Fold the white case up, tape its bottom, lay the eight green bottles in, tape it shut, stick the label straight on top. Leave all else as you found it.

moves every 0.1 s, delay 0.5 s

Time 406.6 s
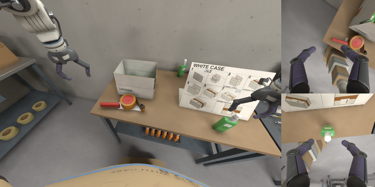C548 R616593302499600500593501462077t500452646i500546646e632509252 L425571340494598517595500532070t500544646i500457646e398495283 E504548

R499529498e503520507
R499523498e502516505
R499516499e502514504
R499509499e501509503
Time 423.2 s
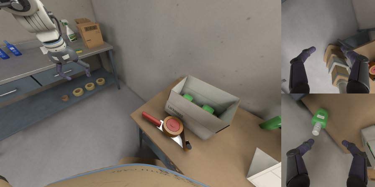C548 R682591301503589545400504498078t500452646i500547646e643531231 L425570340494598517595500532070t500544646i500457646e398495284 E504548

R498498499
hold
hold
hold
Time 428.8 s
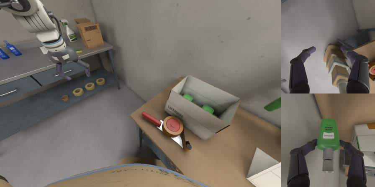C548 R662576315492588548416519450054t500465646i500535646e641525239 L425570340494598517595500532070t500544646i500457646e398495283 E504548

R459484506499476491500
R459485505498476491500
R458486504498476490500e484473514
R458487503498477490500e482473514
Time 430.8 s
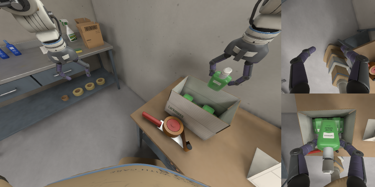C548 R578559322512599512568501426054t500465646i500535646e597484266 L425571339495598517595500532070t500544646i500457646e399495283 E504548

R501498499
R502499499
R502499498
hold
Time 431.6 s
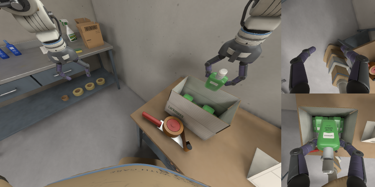C548 R578560322513599512569500427054t500465646i500535646e597484266 L425571339495598517595500532070t500544646i500457646e398495283 E504548

R508533508500499500500t500518496i500472492
R506539504t500517496i500473493
R505543502i500474493
R505542502t500516497i500475494
R505542503
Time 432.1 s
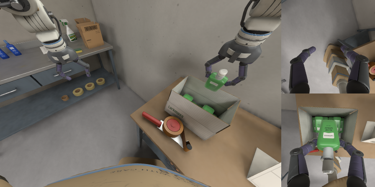C548 R579563323513599512569500427054t500465646i500535646e598486269 L425571340495598517595500532070t500544646i500457646e399495283 E504548

R505541503i500476494e507529517
R505537503e507529516
R505533503501500500500e507530514
R505526503t500516497
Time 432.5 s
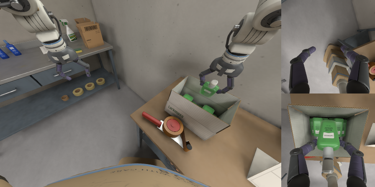C548 R581580326512599511569500428054t500465646i500535646e601495275 L425571339495598517595500532070t500544646i500457646e398495283 E504548

R504521503
R505515503
R503510502
R498508496
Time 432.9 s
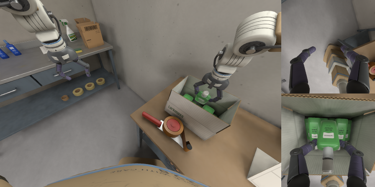C548 R583597328512599511569499428054t500465646i500535646e605507281 L425571339495598517595500532070t500544646i500457646e398495283 E504548

R491507491
R490508490
R492510492
R495513494e499513506
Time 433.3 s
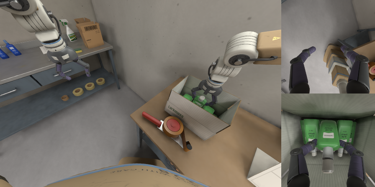C548 R585606330513599512569500428054t500465646i500535646e606512283 L425570339495598517595500532070t500544646i500457646e398495283 E504548

R496515495e501518506
R498515496
R499514497
R500509498
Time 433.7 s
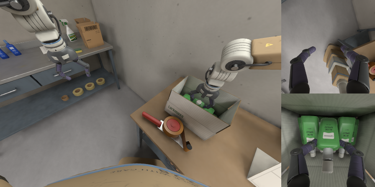C548 R582610327513598512569500428054t500465646i500535646e605514284 L425570339495598517595500532070t500544646i500457646e398495283 E504548

R501503498
R505499493
R510497487
R514497484
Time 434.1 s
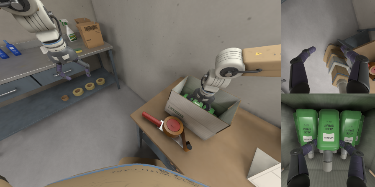C548 R581617326513598512569500428054t500465646i500535646e606520286 L425570339495598517595500532070t500544646i500457646e398495283 E504548

R515498484
R511498488
R506498493
hold
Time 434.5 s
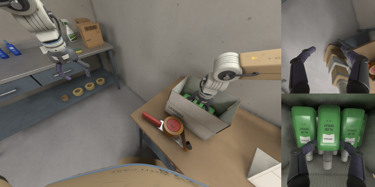C548 R582618324513598512569500428054t500464646i500535646e608520285 L425570339495598517595500532070t500544646i500457646e399495283 E504548

R498499501
R489499510
R481498519
R477498522
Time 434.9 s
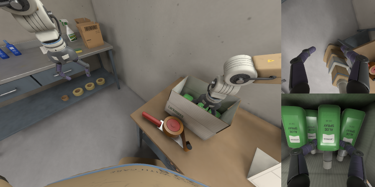C548 R587618319512598512569500428054t500464646i500535646e613520281 L425570339495598517595500532070t500544646i500457646e398495283 E504548

R478498521
R482498517
R486498513
R491499508
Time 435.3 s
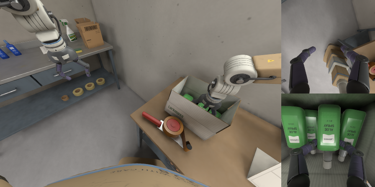C548 R584618322513598512569500428054t500465646i500535646e608520285 L425570339494598517595500532070t500544646i500457646e398495283 E504548

R495500504
R498501501
R500503499
hold
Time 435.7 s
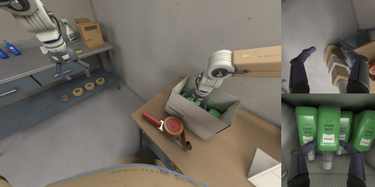C548 R576618330513599512569500428054t500465646i500535646e600521290 L425570339495598517595500532070t500544646i500457646e399495283 E504548

hold
hold
hold
hold
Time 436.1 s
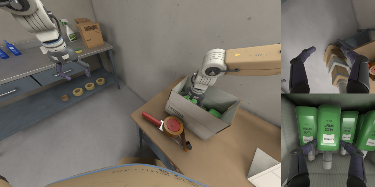C548 R574618332513598512569500428054t500465646i500535646e598522291 L425570339495598517595500532070t500544646i500457646e398495283 E504548

hold
hold
hold
Rt500508499i500488498
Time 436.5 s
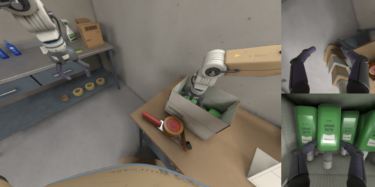C548 R574619332512598512569500428054t500465646i500536646e598522291 L425570340495598517595500532070t500544646i500457646e399495283 E504548

Rt500501500i500499500
Rt500498500i500502500
Rt500495500i500503500
Rt500491500i500506500
Rt500490500i500505500
Rt500490500i500503500
Rt500490500
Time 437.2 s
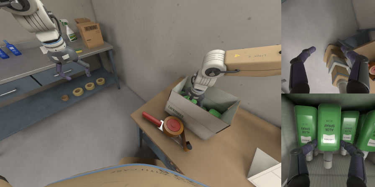C548 R574619332512598512569500428057t500465646i500538647e598522291 L425570339495598517595500532070t500544646i500457646e399495283 E504548

Rt500490501
Rt500490501
Rt500490501
R499500500
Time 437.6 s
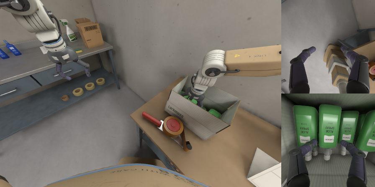C548 R574619332512598512569500428066t500461645i500543647e598522291 L425570340495598517595500532070t500544646i500457646e398495283 E504548

R499497500t500490500
R499492500
R501483500
R503470499t500503500
R505458498t500507500
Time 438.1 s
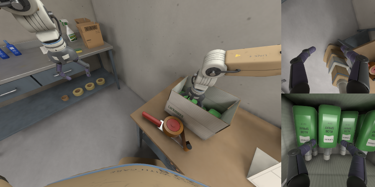C548 R575619332512598512569500428069t500458646i500543647e598522291 L425570340495598517595500532070t500544646i500457646e399495284 E504548

R506451498
R507448499
R507447499e493465486
R507447499e489463485
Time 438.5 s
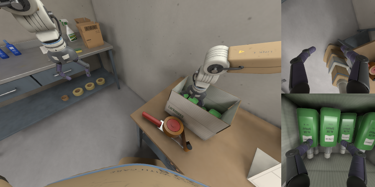C548 R575612333512598512569500428077t500450646i500543647e599518289 L425570339495598517595500532070t500544646i500457646e399495283 E504548

R506444499e486464483
R506451498e485471486
R504460498e486479489
R502466499
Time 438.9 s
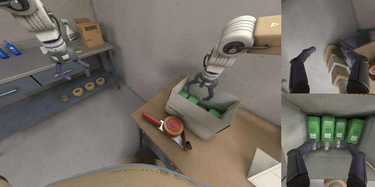C548 R578591333512598512569501428071t500456646i500543647e600505283 L425570339495598517595500532070t500544646i500457646e398495283 E504548

R500470499
R499476499e485489496
hold
R500497498
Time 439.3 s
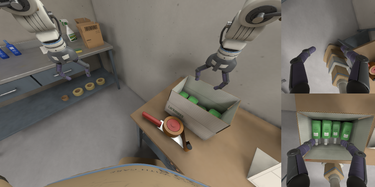C548 R580571333512598512569500428071t500456646i500543647e596492276 L425570339495598517595500532070t500544646i500457646e399495283 E504548

hold
hold
hold
hold
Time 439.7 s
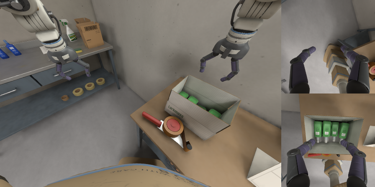C548 R580562333512598512569500428071t500456646i500543647e592488273 L425570339495598517595500532070t500544646i500457646e399495283 E504548

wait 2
R501500498 B499498499
B495494497
R502499498 B489487494
B483480491
B478473488
B472467485
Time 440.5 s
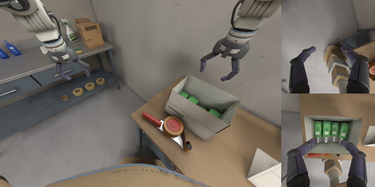C548 R580562333513598512569500428071t500456646i500543647e592488273 L425570339495598517595500532070t500544646i500457646e399495283 E504548

B468461483
B464457481
B462454479
B460452477
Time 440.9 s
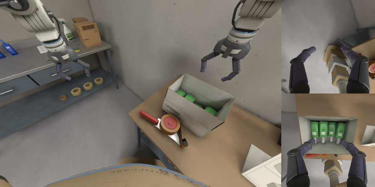C548 R580562332513598512569500428071t500456646i500543647e595487270 L426570339495598517595500532070t500544646i500457646e401494281 E504548

B458451477
B458451477
B460452478
B462454479
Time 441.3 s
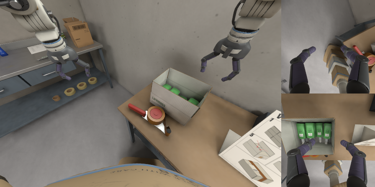C548 R580562332513598512569500428071t500456646i500543647e595488270 L425570339495598517595500532070t500544646i500457646e402494281 E504548

B463456480
R499499499 B467461482
B471466485
B477472487
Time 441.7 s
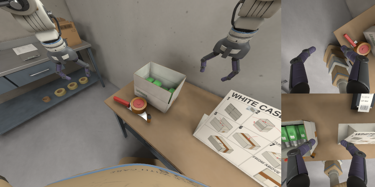C548 R580562333512598512569500428071t500456646i500543647e594488271 L425570339494598517595500532070t500544646i500457646e401495282 E504548

B482478490
B489486494
B495493497
hold
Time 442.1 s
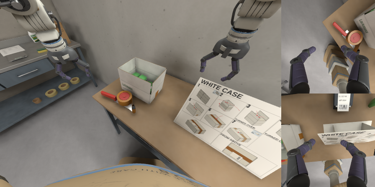C548 R580562333512598512569500428071t500456646i500543647e593488272 L425570340494598517595500532070t500544646i500457646e400495283 E504548

hold
hold
hold
hold
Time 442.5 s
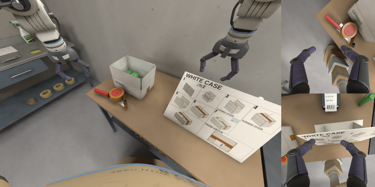C548 R579562333512598512569500428071t500456646i500543647e591488274 L425570340494598517595500532070t500544646i500457646e398495284 E504548

hold
hold
R512496499501507503500t500497500i500504500
R526492500502516506500
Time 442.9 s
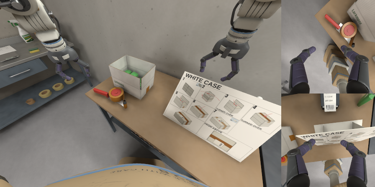C548 R580562333513598512569500428071t500456646i500543647e592488273 L425570339495598517595500532070t500544646i500457646e399495283 E504548

R541491500503525510500t500497500
R549493500503530512500
R554498500504533512500
R555502499504534512500
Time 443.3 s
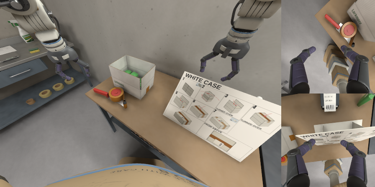C548 R580562333512598512569500428071t500456646i500543647e593488273 L425570339495598517595500532070t500544646i500457646e399495283 E504548

R554507498504534512500
R553511496503533513500
R552516495503533512500
R552520494504533512500
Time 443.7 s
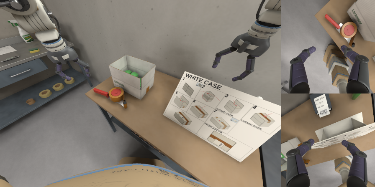C548 R597559334502599513536512408077t500453646i500547647e605491269 L425570339495598517595500532070t500544646i500457646e398495283 E504548

R551523492504533512500
R550525490504533512500
R551529487504534512500
R548531486504533512500
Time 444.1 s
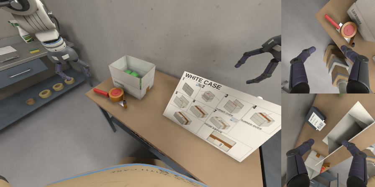C548 R620563333491598519485518403078t500453646i500547647e618500265 L425570339495598517595500532070t500544646i500457646e398495283 E504548

R546532484504533512500
R544533483504532511500
R536528484503527509500
R525520487502520507500
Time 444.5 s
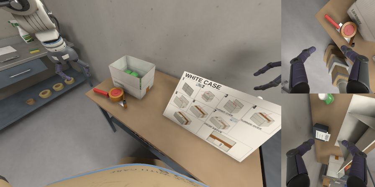C548 R641574331485594530438515423078t500453646i500547647e630512259 L425570339495598517595500532070t500544646i500457646e398495283 E504548

R513510492502512504500
hold
hold
hold
